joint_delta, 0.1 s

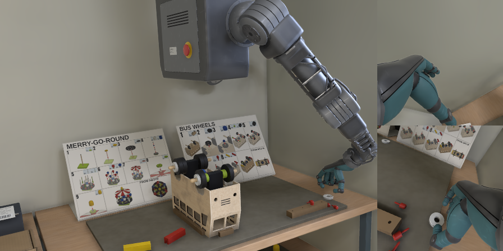R joints 38 13 -61 42 90 -63 -79, 461 -73 38, -26 0 -97, 1 100 0, 30, tips 16 16 107, 16 78 108, 7 44 74, -10 40 66. L joints 49 34 -27 125 40 -115 44, 495 190 552, 0 0 -100, -100 0 0, 96, tips 15 12 123, 21 -106 124, 4 -106 125, -13 -107 122. Torso joints 581. Base. Camera -603 -1075 589, 43 88 -19, 89 -45 -6

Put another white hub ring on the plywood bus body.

R501488503475502502484500t500500500i500500500m500500500r500501500 B500500500
